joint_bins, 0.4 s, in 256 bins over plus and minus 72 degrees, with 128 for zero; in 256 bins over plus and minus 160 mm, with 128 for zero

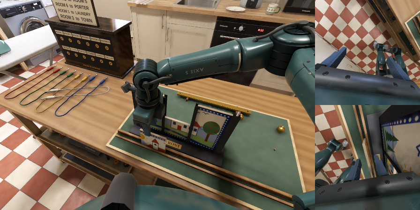R joints 95 23 -105 103 -89 77 23, 416 -51 922, 0 -1 -100, 83 -56 0, 35. L joints 10 119 5 120 123 -89 28, 315 372 1135, 0 0 -100, 0 -100 0, 110. Torso joints 407. Base. Head -11 45. Camera 109 -16 1337, 69 -13 -71, -19 -98 0

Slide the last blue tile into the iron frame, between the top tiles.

123 127 125 126 123 124 129 82 128 128 128 128 128 128 128 255 128 128 128 128 128 128
